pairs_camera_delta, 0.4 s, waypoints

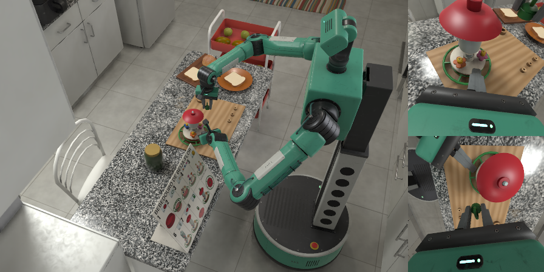R 17 -153 2059, 1 66 75, -98 -14 14, 23. L -1 -13 2084, -33 -16 93, 90 -34 26, 0. Base. Camera 1647, -1 -66 -75

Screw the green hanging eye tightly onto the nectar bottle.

R: position x=-75 y=-38 z=-57 rotation rx=-0.1 ry=-18.0 rz=-20.5 grip=-23 | L: position x=+0 y=+1 z=-1 rotation rx=+0.1 ry=+0.0 rz=+0.1 grip=+1 | base forward=+0 left=+0 turn_left=+0.0
